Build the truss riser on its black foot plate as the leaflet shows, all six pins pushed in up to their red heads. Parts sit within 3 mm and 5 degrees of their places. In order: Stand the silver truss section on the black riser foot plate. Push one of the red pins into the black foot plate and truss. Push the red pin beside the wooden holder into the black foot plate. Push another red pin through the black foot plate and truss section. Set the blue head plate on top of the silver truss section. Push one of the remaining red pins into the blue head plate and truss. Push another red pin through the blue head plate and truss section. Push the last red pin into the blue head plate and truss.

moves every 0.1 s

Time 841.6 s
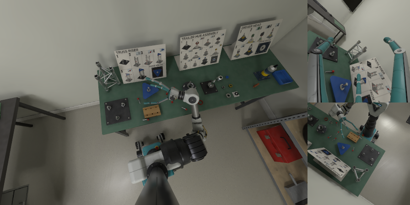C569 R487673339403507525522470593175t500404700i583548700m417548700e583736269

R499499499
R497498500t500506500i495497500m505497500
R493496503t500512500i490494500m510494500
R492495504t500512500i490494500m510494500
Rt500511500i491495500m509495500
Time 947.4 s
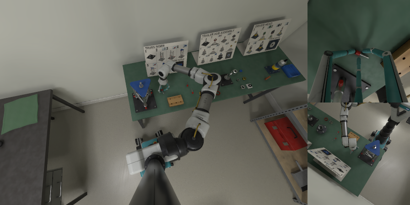C569 R517761381502600495542495409028t500479699i518510700m482510699e585657339

hold
hold
hold
Rt500501500i495497501m505497501
R500499499
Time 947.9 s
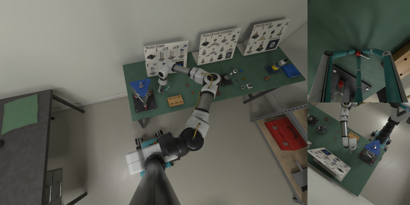C569 R517762382502600495542495409027t500479699i517509700m483510700e585658339

Ri494497500m505497500
Ri493496499m507496499
Ri495497499
hold
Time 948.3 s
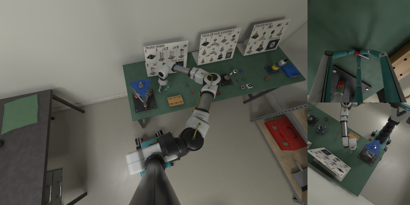C569 R517762382502600495542495409015t500480699i510505700m490506700e585658339

Ri496498499m504497499
Ri494497498m506496499
Rt500502500i493497498m507495499
Rt500503501i492496498
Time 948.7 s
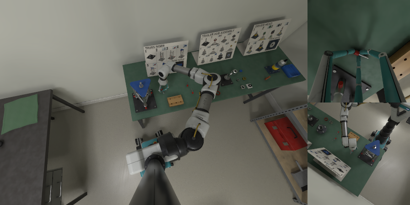C569 R517762382502600495542495409014t500479700i509504700m491504700e585658339

Rt500505500i491497498m508496497
Rt500506499m507497497
hold
hold
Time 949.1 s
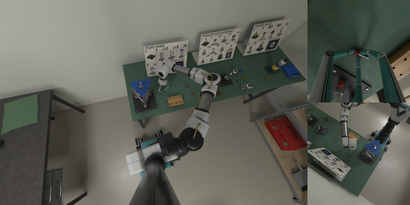C569 R517762382502600495542495409013t500480700i508505700m491504701e585658339

R499493498501501500500
R499484498502503500500
R498469498504508501500
R496456497507513502500e517479491
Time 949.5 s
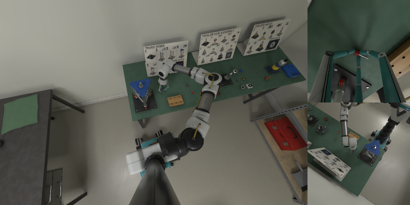C569 R517759381502600497539496408013t500480700i508505700m491505701e587656338

R494446497511519504500e523475487
R492441495515524506500e524475485
R489439495517529508500e525477483
R487437495517533510500e522477484
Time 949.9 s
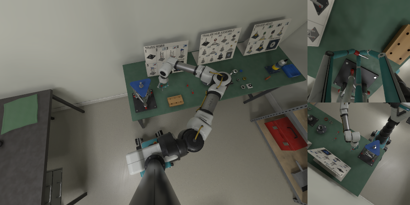C569 R515741381497599511516512402013t500480700i508505700m491505701e594647334

R484434496513536511500
R482433497507538512500
R481432499499539512500
R481433500491539511500
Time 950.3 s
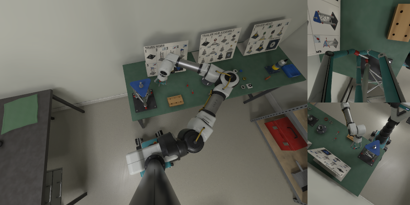C569 R510720382492597524475522406013t500480700i508505700m491505701e597641331

R482438501483537508500
R482445501478533506500
R482457499477527504500e472487515
R481467496478521502500e473490514
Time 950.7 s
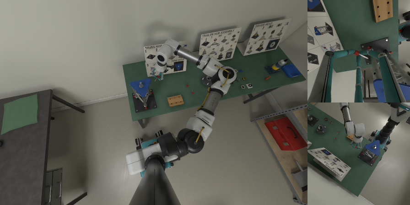C569 R504703382491599508440501420013t500480700i508505700m491505701e590635335

R482479493482516501500e476493512
R484487491486511500500
R487495492491507500500
R491499493
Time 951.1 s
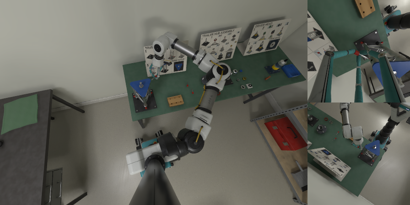C569 R499698379490599492429487431013t500480700i508505700m491505701e582633339

R495500495498502500500
hold
hold
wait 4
R498499497501499500500
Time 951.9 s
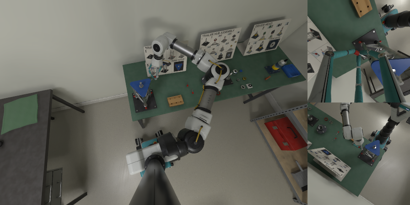C569 R498698378490599490427486433013t500480700i508505700m491505701e582633339

R497499496501497500500
R495498495502496500500
R494498494501496500500
R493498493501497500500
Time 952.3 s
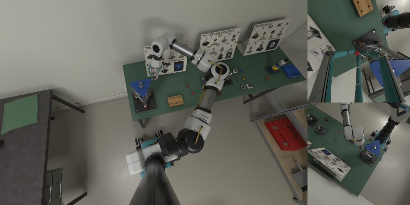C569 R497698377490599491430486430013t500480700i508505700m491505701e581633339

R493499493
R493499493
R494499493
R494499493
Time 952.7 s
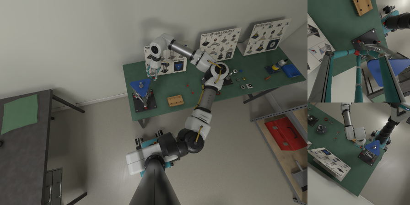C569 R495698375490599491431487429013t500480700i508505700m491505701e581633340

R494499493
R493499493
R493499493
R493499493
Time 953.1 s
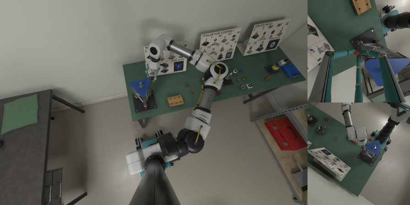C569 R493698373490599491431487429013t500480700i508505700m491505701e580633340

R494498493
R494498493
R494498494
R495499495
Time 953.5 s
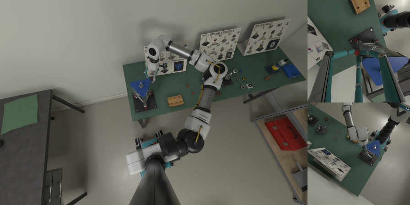C569 R492698372490599491431487429013t500480700i508505700m491505701e579633340

R496499496
hold
hold
hold
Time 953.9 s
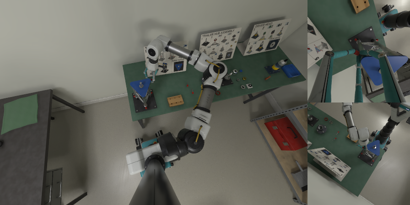C569 R491698371490599491431487429013t500480700i508505700m491505701e579633341

R498499498502500498500t500500499i500500499m501500499
R497499497503501496500t500500499i500500499
R495499495506502494500t500499500i501500500m499500500
R493500493508503492500m499500500
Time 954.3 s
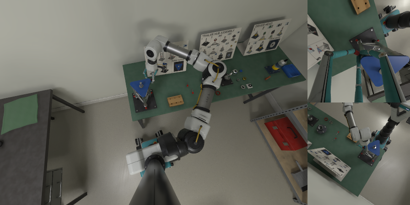C569 R490698371494600495429492430016t500478700i509505700m490505700e577632341

R492500492509503491500t500498500i501501500m498501500
R492500492508503491500t500498500i502502500m498502500
R491500492506502494500t500495500i506506500m494505500
R490500491503501496500t500491500i515512500m486510500
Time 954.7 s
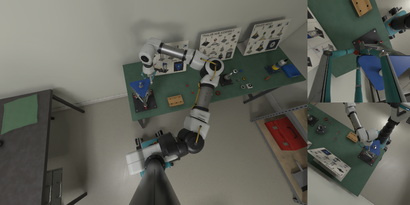C569 R489698369503600503427504432025t500474700i514505700m485507700e572628342

R490500490t500488499i520516499m481513498
R490499490t500493499i517515498m484512498
R492499492t500499499i508507499m496503499
R494499494t500502500i498498501m503498501
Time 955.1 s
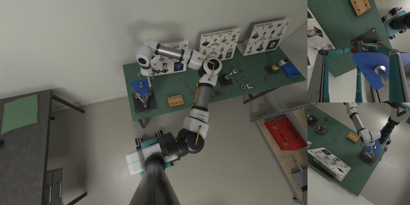C569 R486699367504600503427505432059t500466699i532520698m469518699e570627343

Ri494495501m505496501
hold
R502499500
R506499504t500503500i498499500m501500500
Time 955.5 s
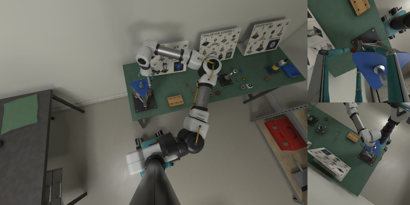C569 R486699367504600503427505432052t500465700i527516699m473515700e569627343

R513499511i498499500
R519499517i499500500
R521499519t500501500
R519498517t500502500
